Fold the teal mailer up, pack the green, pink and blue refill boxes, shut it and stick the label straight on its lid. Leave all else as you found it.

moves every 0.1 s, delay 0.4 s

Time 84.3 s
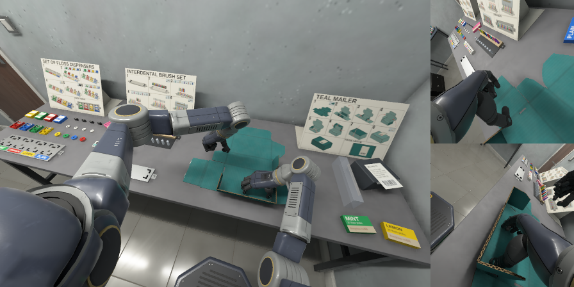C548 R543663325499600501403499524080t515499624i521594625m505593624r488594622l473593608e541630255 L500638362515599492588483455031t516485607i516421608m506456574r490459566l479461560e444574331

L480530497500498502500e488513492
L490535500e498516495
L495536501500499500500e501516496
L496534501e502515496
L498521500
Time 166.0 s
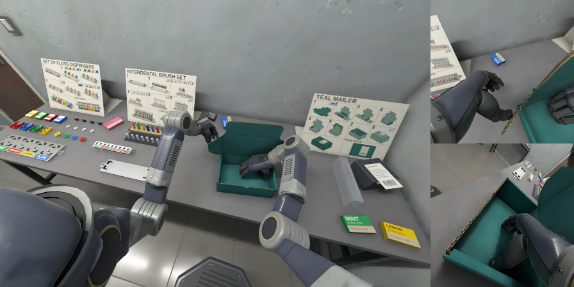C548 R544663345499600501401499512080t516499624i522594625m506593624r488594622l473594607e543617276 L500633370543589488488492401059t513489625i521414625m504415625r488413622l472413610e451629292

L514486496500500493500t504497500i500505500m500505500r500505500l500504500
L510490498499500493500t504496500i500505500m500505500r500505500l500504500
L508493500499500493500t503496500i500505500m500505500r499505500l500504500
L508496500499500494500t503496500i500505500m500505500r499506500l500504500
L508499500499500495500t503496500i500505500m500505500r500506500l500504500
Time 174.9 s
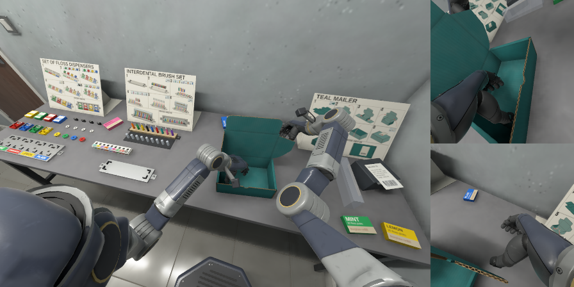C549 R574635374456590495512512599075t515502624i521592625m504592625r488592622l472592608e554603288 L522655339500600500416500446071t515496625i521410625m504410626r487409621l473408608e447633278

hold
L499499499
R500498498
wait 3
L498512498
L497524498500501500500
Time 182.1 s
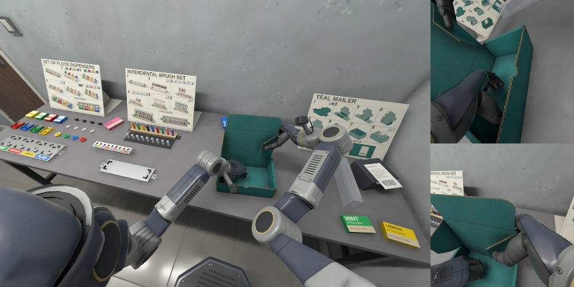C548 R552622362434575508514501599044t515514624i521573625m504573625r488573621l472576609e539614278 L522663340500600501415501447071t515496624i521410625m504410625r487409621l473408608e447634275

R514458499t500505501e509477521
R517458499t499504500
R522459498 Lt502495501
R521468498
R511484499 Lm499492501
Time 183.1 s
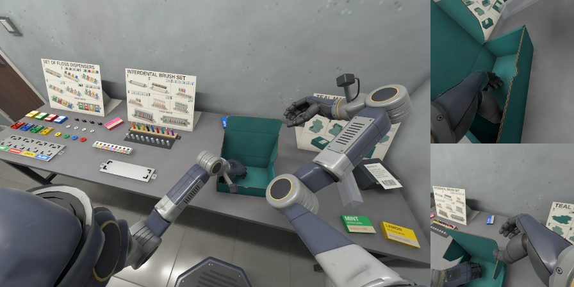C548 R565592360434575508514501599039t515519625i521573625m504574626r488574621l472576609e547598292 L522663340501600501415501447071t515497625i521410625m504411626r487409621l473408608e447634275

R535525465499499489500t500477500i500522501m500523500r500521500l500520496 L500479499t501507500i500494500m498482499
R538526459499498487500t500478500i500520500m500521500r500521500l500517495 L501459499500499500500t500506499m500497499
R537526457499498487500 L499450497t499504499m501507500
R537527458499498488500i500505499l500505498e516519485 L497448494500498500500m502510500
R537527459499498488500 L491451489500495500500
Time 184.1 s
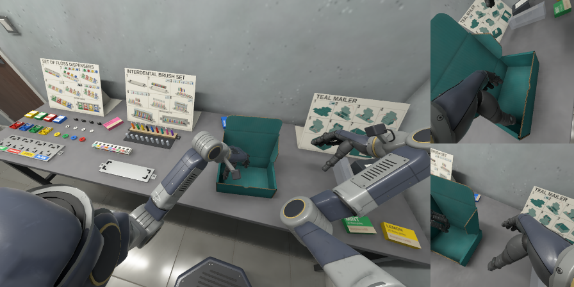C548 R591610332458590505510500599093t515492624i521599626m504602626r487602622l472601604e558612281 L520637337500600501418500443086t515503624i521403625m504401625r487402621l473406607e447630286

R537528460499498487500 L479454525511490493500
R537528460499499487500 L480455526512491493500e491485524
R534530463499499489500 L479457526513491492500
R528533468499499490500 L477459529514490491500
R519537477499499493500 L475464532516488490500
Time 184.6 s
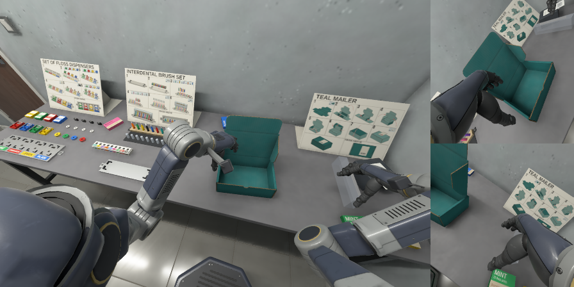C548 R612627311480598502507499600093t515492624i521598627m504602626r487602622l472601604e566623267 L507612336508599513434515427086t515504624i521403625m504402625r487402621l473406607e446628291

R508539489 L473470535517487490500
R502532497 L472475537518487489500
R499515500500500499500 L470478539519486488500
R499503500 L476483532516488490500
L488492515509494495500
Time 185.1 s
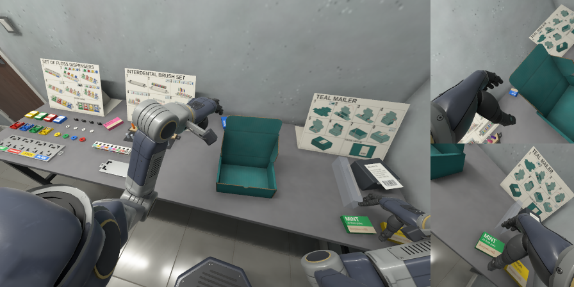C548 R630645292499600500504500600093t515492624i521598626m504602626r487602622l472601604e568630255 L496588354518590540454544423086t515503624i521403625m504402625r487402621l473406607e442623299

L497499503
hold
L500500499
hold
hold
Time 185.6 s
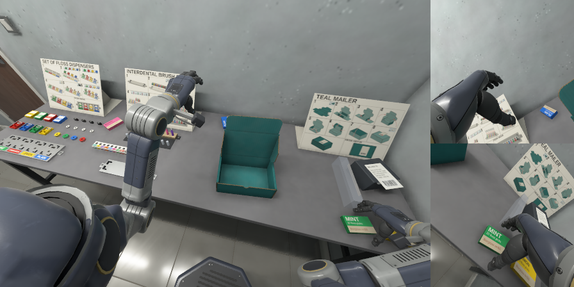C548 R631653292500600500504500600093t515492624i521598626m504602626r487602622l472601604e565631251 L484577372521571567479570432086t515503624i521403625m504402625r487402621l473406607e441627291

R499498498
hold
hold
hold
R500508499
R501517499
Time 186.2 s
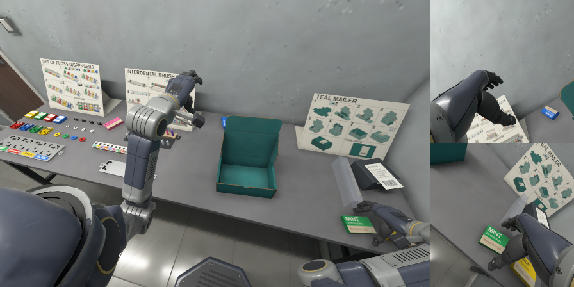C548 R630653292500600500504500600093t515492624i521598626m504602626r487602622l472601604e565631251 L484577372521571567479571432086t515503624i521403625m504402625r487402621l473406607e441627291

R501519499
R500517499
R499512499
R499508499
hold
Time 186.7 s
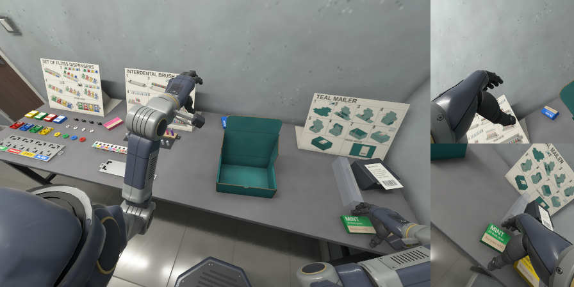C548 R631658291500600500504500600093t515492624i521598626m504602626r487602622l472601604e564632250 L484577372521571567479571432086t515503624i521403625m504402625r487402621l473406607e441627291

R500501500
hold
R500499499
hold
hold
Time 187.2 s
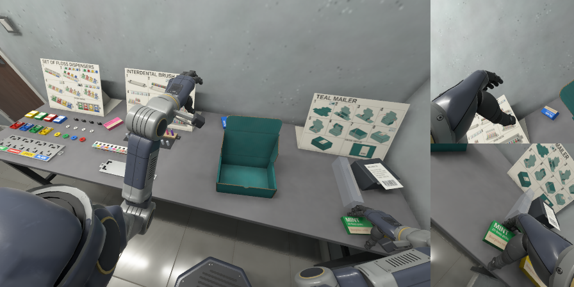C548 R631663291500600500504500600093t515492624i521598626m504602626r487602622l472601604e563633247 L484577372521571567479571432086t515503624i521403625m504402625r487402621l473406607e441627291

Rt500505500i500501499m500496500r500495500l500496502
Ri500501499
Rt500505500m500496500r500495500l500496502
Rt500504500m500496500r500495500l500496502
Rt500505500i500504498m500496499r500495500l500496502
Rt500505500i500506498m500496500r500495500l500496502
Rt500505500i500508498m500495500r500495500l500496502
Rt500505500m500495500r500495500l500496501
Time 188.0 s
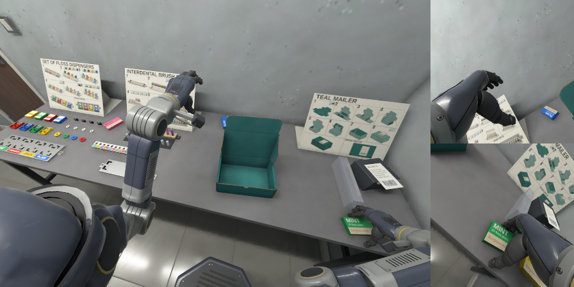C548 R631663291500600500504500600085t515497624i521596627m504598626r488598622l472597606e563633248 L484577372521571567479571432086t515503624i521403625m504402625r487402621l473406607e441627291

Rt500505500m500495500r500495500l500495501
Rt500504500i500503499m500495500r500495500l500495500
Rt500504500m500495500r500495500l500495500
Rt500504500m500495500r500495500l500495500
Rt500504500m500495500r500495500l500495500
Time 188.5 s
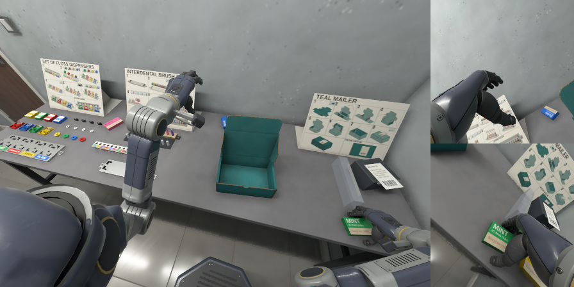C548 R631663291500600500504500600077t515504624i521601626m504591625r488590622l472590609e563633248 L484577372521571567479571432086t515503624i521403625m504402625r487402621l473406607e441627291

Rt500504500m500495500r500495500l500495500
Rt500504500m500495500r500495500l500495500
Rt499499500m500495500r500495500l500495500
Rt499502500i500499501m500499500r500508500l500508501
Rt500510499i500496501m500499499l500513500
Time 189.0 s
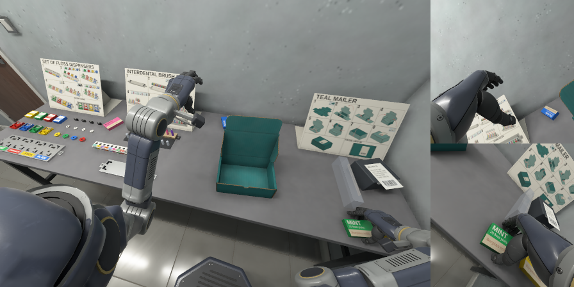C548 R631663291500600500504500600068t515510624i521603625m504584625r488582622l472582609e563633248 L484577372521571567479571432086t515503624i521403625m504402625r487402621l473406607e441627291

Rt501518498i500492502m500498499r500508500
Rt501517498i500493502m500495499
Rt500514498i500493501m500490498r500498500l500498500
Ri500495501m500487498
hold
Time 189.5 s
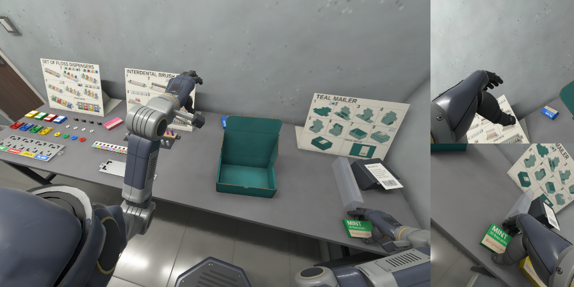C548 R631663291500600500504500600065t515511624i521601626m504581626r488585622l472586610e563633248 L484577372521571567479571432086t515503624i521403625m504402625r487402621l473406607e441627291

Rr500498500
Rt499511498i500499500m501487498r500498500
hold
Rr500498500
hold
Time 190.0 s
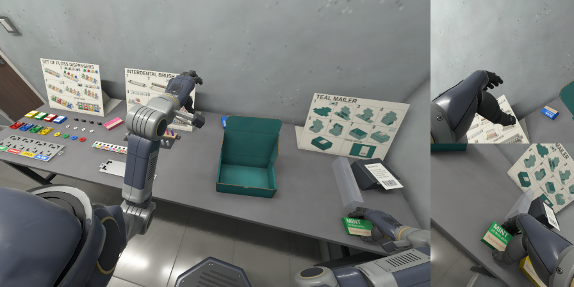C548 R631663291500600500504500600056t516517624i521592628m503584626r488585622l472587609e563633248 L484577372521571567479571432086t515503624i521403625m504402625r487402621l473406607e441627291

hold
Rt498513498
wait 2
R499484499e503497510
R499468499e507494515
R499463500
R498464500
R486467505
R473473510
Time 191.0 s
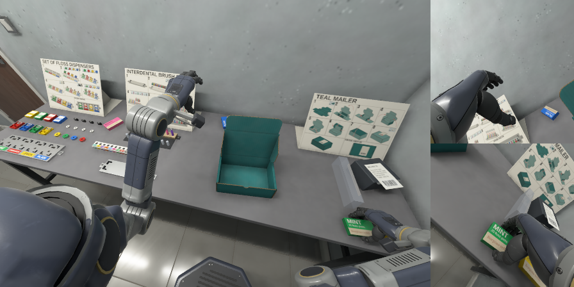C548 R631660291500600500504500600055t516517624i521591628m504583626r488583622l472587609e563632249 L484577372521571567479571432086t515503624i521403625m504402625r487402621l473406607e441627291

R461483514500501501500
R453492517500502501500
R450496518
R450496518500501500500
R450496518
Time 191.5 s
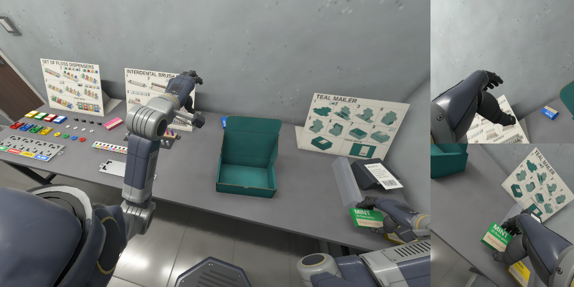C548 R623641295500600500505500600055t516517624i521591628m504583626r488583622l472587609e562631252 L484577372521571567479571432086t515503624i521403625m504402625r487402621l473406607e441627291

R451496518500501500500
R451495518500502500500
R450495518
R450496518501501501500
R451496518501501501500
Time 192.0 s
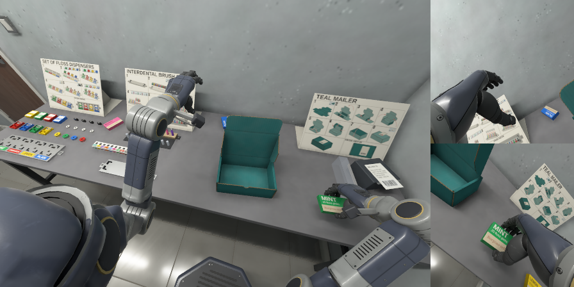C548 R598639304500600500507500600055t516517624i521591628m504583626r488583622l472587609e553635241 L484577372521571567479571432086t515503624i521403625m504402625r487402621l473406607e442627291

R451495518500501501500
R451495518500501500500
R451496518501502500500
R451496519t497513498m501487498e487496515
R454497520500501501500
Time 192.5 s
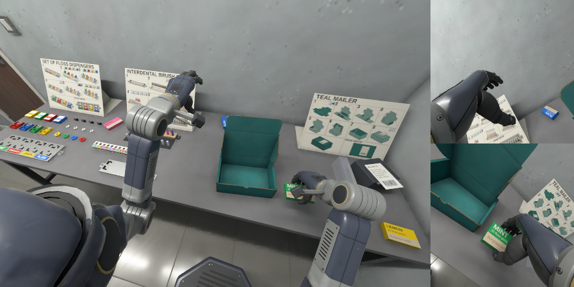C548 R571637315500600500510500600055t516517624i521591628m504583626r488583622l472587609e550636235 L484577372521571567479571432086t515503624i521403625m504402625r487402621l473406607e442627291

R458500522
R469506526
R480511528501500500500
R487514529
R490514527
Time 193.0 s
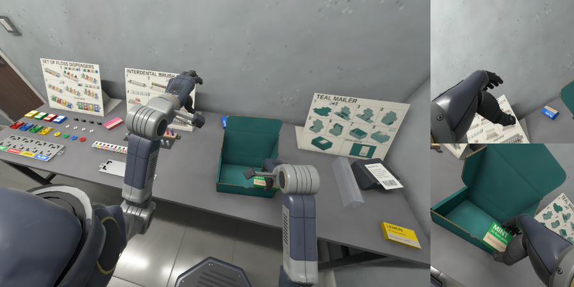C548 R542635327500600500512500599056t515517624i521591628m504583626r488583622l472587609e544634244 L484577372521571567479571432086t515503624i521403625m504402625r487402621l473406607e442627291

R495509517
hold
Rt500513499
hold
hold
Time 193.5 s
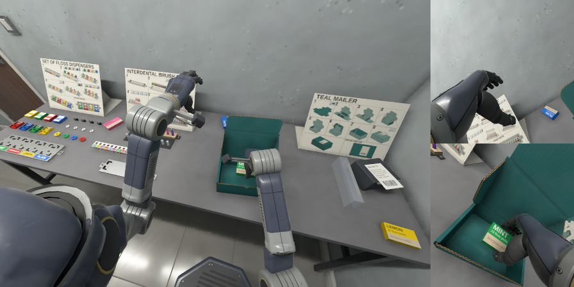C548 R532641341500600499512501599056t514516624i521591628m504583626r488583622l472587609e540631250 L484577372521571567479571432086t515503624i521403625m504402625r487402621l473406607e442627291

hold
R501499499
R502499499
hold
hold
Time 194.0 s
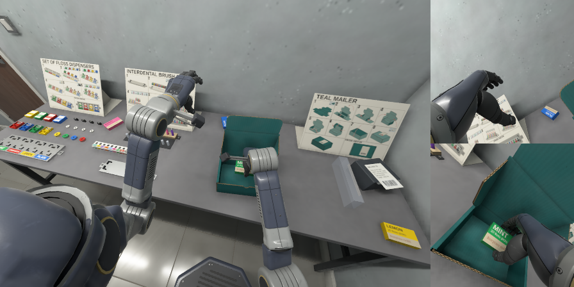C548 R532642343500600500512500599056t515516625i521591628m504583626r488583622l472587609e540631251 L484577372521571567479571432086t515503624i521403625m504402625r487402621l473406607e442627291

hold
R500512498500501500500
R500525498
R500530498
R500529499500500499500
R500527499
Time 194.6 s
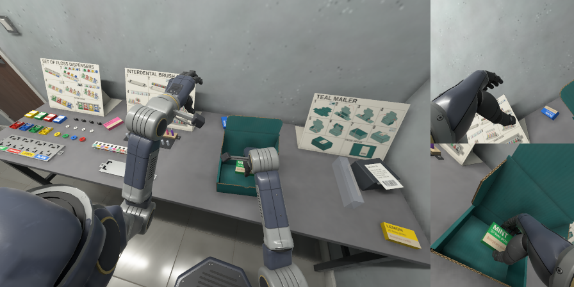C548 R532642343500600500513500599056t515516625i521591628m504583626r488583622l472587609e540631251 L484577372521571567479571432086t515503624i521403625m504402625r487402621l473406607e442627291

R500523499t500514498i500499500r499498500l500499500
R500516499
R501510499
Rr500500499
hold
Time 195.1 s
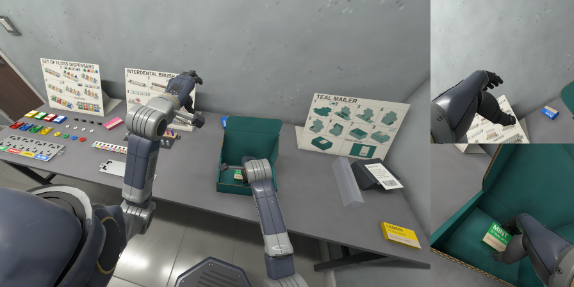C548 R532657342501600500513500599056t515516625i521591628m504583626r488583622l472587609e543633245 L484577372521571567479571432086t515503624i521403625m504402625r487402621l473406607e442627291

hold
R500500499t499511498m501490498
Rt500504500m500497500
R500499499t500499500i500501500m500501500r500501500l500501500
Rt500498500i500502500m500502500r500502500
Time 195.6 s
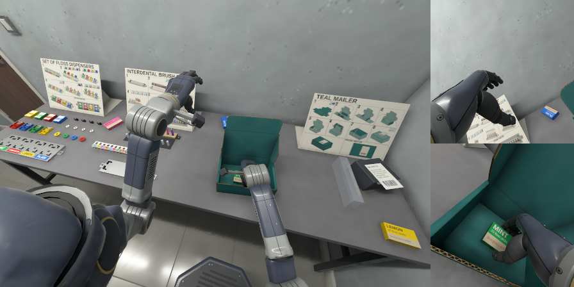C548 R532662343501600500513500599055t516516625i521590628m504583626r487583621l472586609e544634243 L484577372521571567479571432086t515503624i521403625m504402625r487402621l473406607e442627291

Rt500497500i500504500m500503500r500504500l501501500
Rt500496500i500504500m500504500r500505500l501502500
Rt500483500i500508499m500512500r500512500l500508498
Ri500508498l500509497
Rt499488499i500509497r501508500l499508497
Ri500506498m500502499
Ri500501500l500502499
Ri500501500
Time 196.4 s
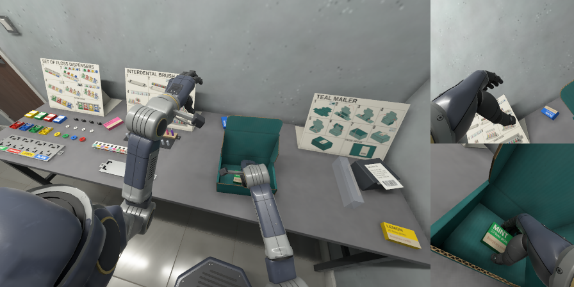C548 R532662343501600500513500599076t516504625i521597627m504593626r487593621l473592608e544634243 L484577372521571567479571432086t515503624i521403625m504402625r487402621l473406607e442627291

Ri500499500
hold
R500496499
R500486498
R500475499i501504498
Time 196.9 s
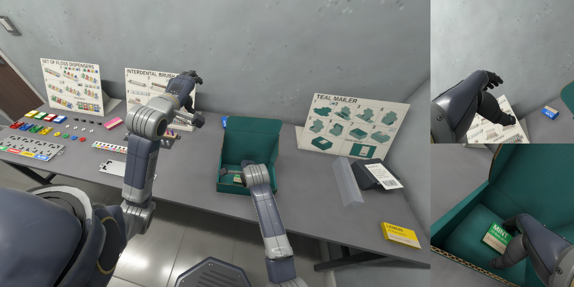C548 R532662343501600500513500599088t515497624i521603625m504597625r488598621l472598606e544634243 L484577372521571567479571432086t515503624i521403625m504402625r487402621l473406607e442627291

R501471499
R501470498
R502469495
R504467489
R508469476
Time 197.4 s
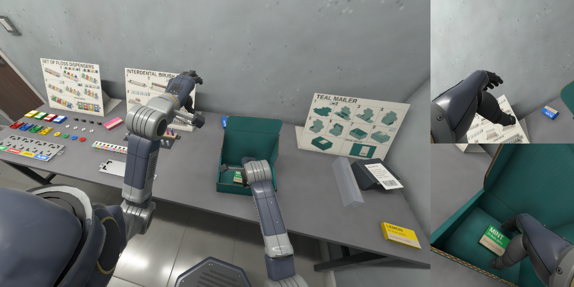C548 R532655342501600500513500599085t515497624i521596627m504597625r488598621l472598606e543633245 L484577372521571567479571432086t515503624i521403625m504402625r487402621l473406607e442627291

R514471465501500500500
R521470462505501499500
R527465466509502498500
R531461472512503497500
R534459478515504497500
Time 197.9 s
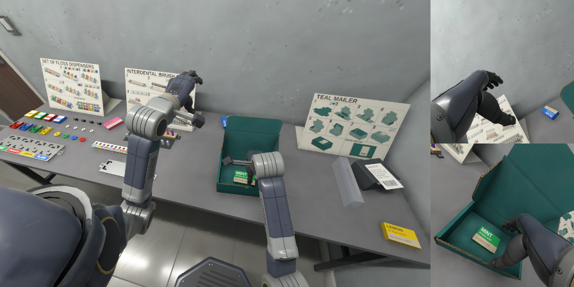C549 R535638335501600501514499599085t515497624i521596627m504597625r488598621l472598606e542632248 L484577372521571567479571432086t515503624i521403625m504402625r487402621l473406607e442627291

R536458482516504496500
R537458486516503496500
R538459494516503496500
R539461504515503496500e496496516
R540464513514503497500e495494525
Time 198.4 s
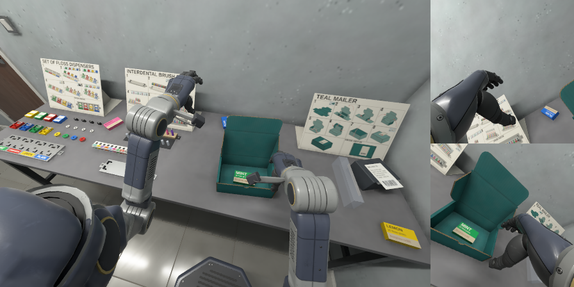C548 R551617321506597523518477596085t515497624i521596627m504597625r488598621l472598606e547635239 L484577372521571567479571432086t515503624i521403625m504402625r487402621l473406607e442627291

R539466519514503497500
R539467522514503497500
R540467523513503497500
R540467523513503497500
R536470521513503497500
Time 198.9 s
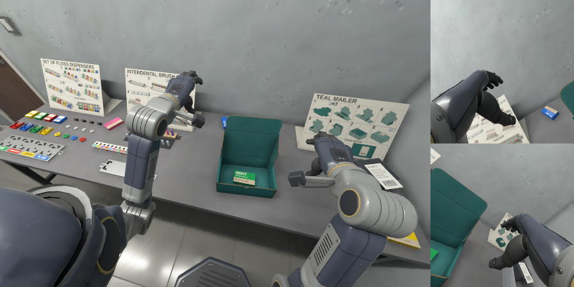C548 R572595324514586549521449584085t515497624i521596627m504597625r488598621l472598606e547634245 L484578372521571567479571432086t515503624i521403625m504402625r487402621l473406607e442627291

R522482512509502498500
R507493503
hold
hold
hold
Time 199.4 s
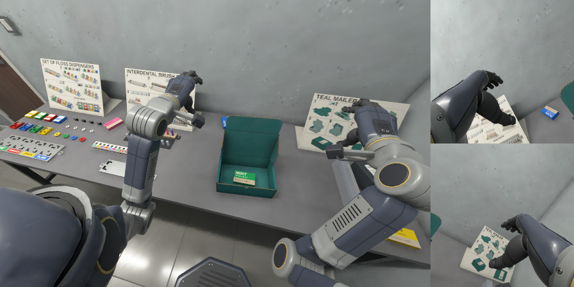C549 R593578337521572566521430569085t515497624i521596627m504597625r488598621l472598606e551627261 L484578372521571567479571432086t515503624i521403625m504402625r487402621l473406607e442627291

hold
R499501499
hold
hold
hold
B501503500
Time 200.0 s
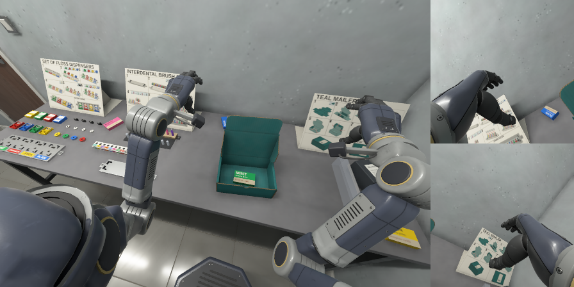C548 R594577337521571567521429567085t515497624i521596627m504597625r488598621l472598606e551627262 L484578372521571567479571432086t515503624i521403625m504402625r487402621l473406607e442627291

B502512500
B504524500
B506536500
R493498501 B507546500
B508554500
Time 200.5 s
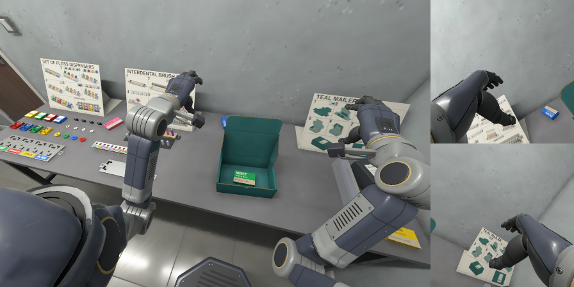C548 R593577337521571567521429567085t515497624i521596627m504597625r488598621l472598606e551627262 L484577372521571567479571432086t515503624i521403625m504402625r487402621l473406607e441627291

B509558500
B510560499
B510560499
B509556500
B508550500
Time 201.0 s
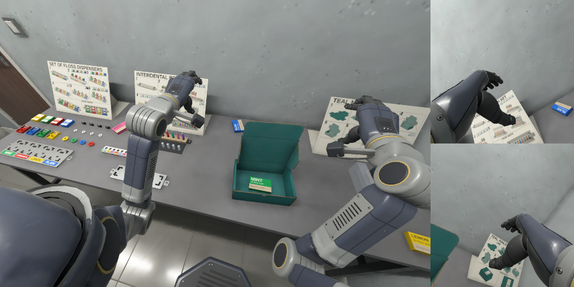C548 R593577337521571568521429567085t515497624i521596627m504597625r488598621l472598606e548627263 L484578372521571567479571432086t515503624i521403625m504402625r487402621l473406607e438627293

B507541500
B505531500
B503519500
hold
hold
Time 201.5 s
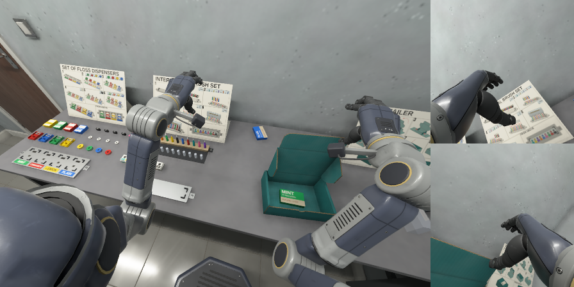C549 R593577337522571567521429568085t515497624i521596627m504597625r488598621l472598606e552627261 L484578371521571567479571432086t515503624i521403625m504402625r487402621l473406607e443627290

hold
hold
hold
hold
hold
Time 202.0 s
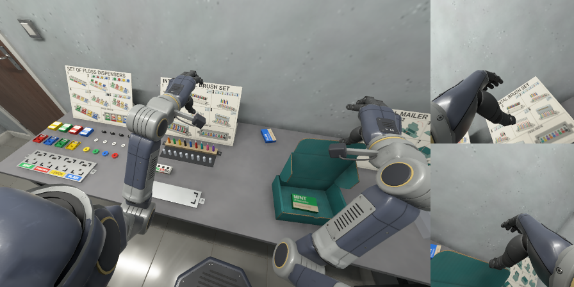C548 R594578337522571567521429567085t515497624i521596627m504597625r488598621l472598606e551627262 L484577371521571567478571433086t515503624i521403625m504402625r487402621l473406607e442627291

hold
L498501500499499500500
L483513508495493498500
L466526516491486497500
L459533519488483497500
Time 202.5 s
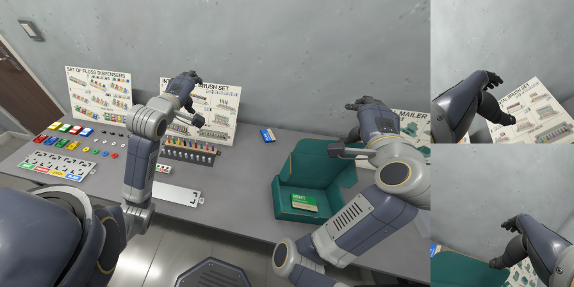C549 R593577337521571567521429567085t515497624i521596627m504597625r488598621l472598606e551627261 L484578372521571567479571432086t515503624i521403625m504402625r487402621l473406607e442627291

L458534520488482496500
L458532520488482496500
L459532520488482497500
L459532520488482497500
L458532520488482497500
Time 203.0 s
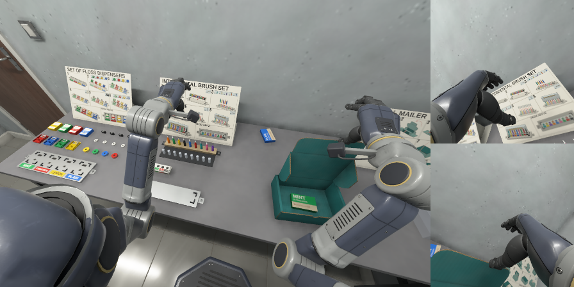C548 R593577337521571567521429567085t515497624i521596627m504597625r488598621l472598606e551627262 L471588378513578561494562422086t515503624i521403625m504402625r487402621l473406607e442629288

L458532520488483497500e493492512
L459532521489483497500e492490515
L458532520488482497500
L459532520488482496500
L459532521489482496500
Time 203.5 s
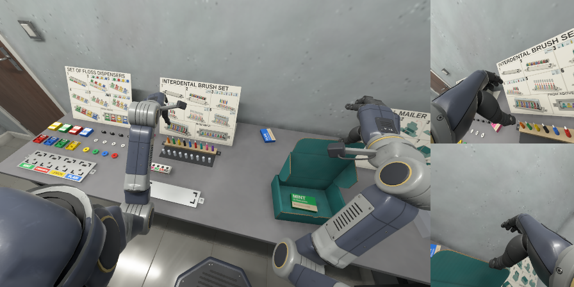C548 R593577337521571567521429567085t515497624i521596627m504597625r488598621l472598606e551627262 L448607389501590543527541413086t515503624i521403625m504402625r487402621l473406607e441628291

L458532521489483497500
L458532521489483497500
L459533520489483497500
L467534516491486498500
L478536511494490499500
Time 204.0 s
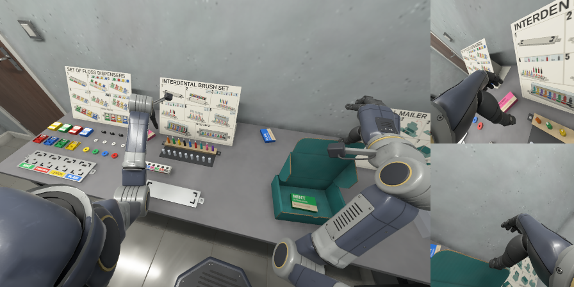C549 R593577337521571567521429567085t515497624i521596627m504597625r488598621l472598606e551627261 L424626400497598520557518420086t515503624i521403625m504402625r487402621l473406607e438620300

L489537505
L497533501500499500500
L501520499
hold
hold
